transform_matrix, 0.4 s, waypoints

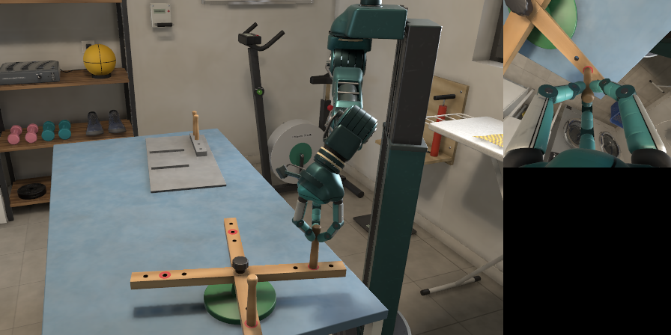R 132 621 163, 1 -1 -100, -81 -58 0, 7, tips 0 -11 151, 11 7 151, -10 6 151. Base. Camera 133 1463 673, 15 -91 -40, -99 -17 2
matrix: 0.580 -0.815 0.009 0.132 -0.815 -0.580 -0.008 0.621 0.012 -0.002 -1.000 0.163; gripper: 0.007; thumb: 0.000 -0.011 0.151; index: 0.011 0.007 0.151; middle: -0.010 0.006 0.151
base: 0.000 0.000 0.000

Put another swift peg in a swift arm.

matrix: 0.580 -0.814 0.009 0.132 -0.814 -0.580 -0.004 0.623 0.008 -0.005 -1.000 0.163; gripper: 0.013; thumb: 0.000 0.009 0.139; index: -0.012 -0.010 0.133; middle: 0.013 -0.009 0.134
